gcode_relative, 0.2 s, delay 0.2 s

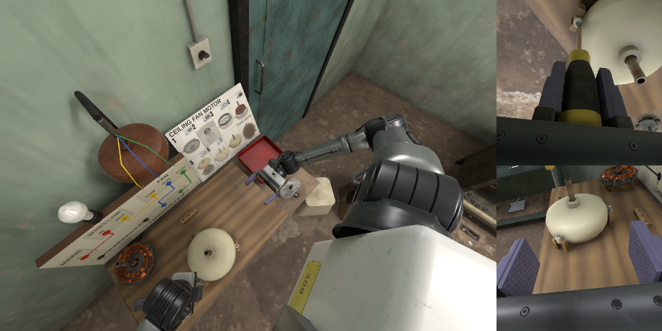R 277 -254 1000, 26 96 -9, 96 -26 0, 94. L 289 116 1023, 0 0 -100, 54 -84 0, 29. Base. Camera 193 -52 1675, 23 -37 -90, -85 -53 0

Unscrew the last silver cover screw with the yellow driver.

T2 G91 G1 X0.5 Y0.2 Z0.4 A0.0 B0.0 C-25.2 S0.0
